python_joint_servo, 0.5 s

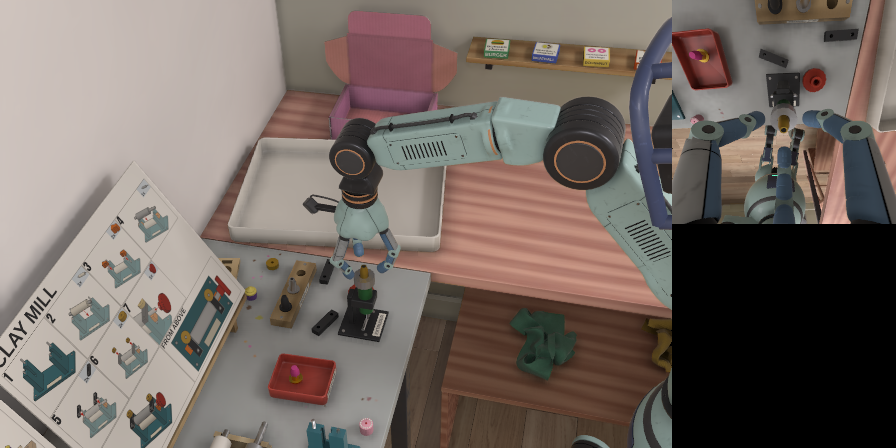R joints -11 22 75 -2 71 119, 534 98 165, 1 0 -100, -30 -95 0, 50, tips 0 -33 146, 29 16 146, -28 17 146. Torso joints 152. Base. Camera -33 1001 1196, 42 -62 -66, -86 -51 -7
arm.servo_j([-0.188, 0.387, 1.310, -0.041, 1.242, 2.072])
arm.gripper.move(0.050)
arm.move_thumb(0.000, -0.033, 0.146)
arm.move_index(0.029, 0.016, 0.146)
arm.move_middle(-0.028, 0.017, 0.146)
torso.move(0.152)
base.move(0.000, 0.000, 0.000)

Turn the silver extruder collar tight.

arm.servo_j([-0.186, 0.417, 1.362, -0.041, 1.165, 1.884])
arm.move_thumb(0.000, -0.034, 0.146)
arm.move_index(0.030, 0.017, 0.146)
